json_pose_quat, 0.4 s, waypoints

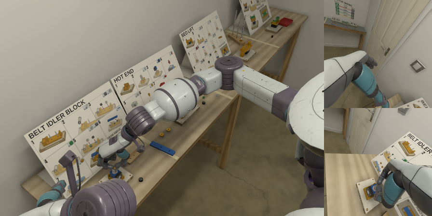R 758 -35 86, -1 1 -100, 88 47 -1, 0, tips 23 45 132, 27 69 135, 9 56 79. L 697 343 425, 66 -44 -61, -42 -89 19, 119, tips 21 14 152, 30 -130 154, 6 -130 154. Base. Camera 294 543 1017, 31 -69 -65, -91 -41 0
{"right": {"position": [0.758, -0.035, 0.086], "rotation": [0.007, -0.514, -0.857, 0.000], "gripper": 0.000, "thumb": [0.023, 0.045, 0.132], "index": [0.027, 0.069, 0.135], "middle": [0.009, 0.056, 0.079]}, "left": {"position": [0.697, 0.343, 0.425], "rotation": [0.178, 0.885, -0.155, 0.402], "gripper": 0.119, "thumb": [0.021, 0.014, 0.152], "index": [0.030, -0.130, 0.154], "middle": [0.006, -0.130, 0.154]}, "base": [0.000, 0.000, 0.000]}

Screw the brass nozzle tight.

{"right": {"position": [0.756, -0.035, 0.085], "rotation": [-0.001, -0.820, -0.572, 0.002], "thumb": [0.025, 0.048, 0.131], "index": [0.028, 0.067, 0.134], "middle": [0.009, 0.056, 0.078]}, "left": {"position": [0.697, 0.343, 0.424]}}
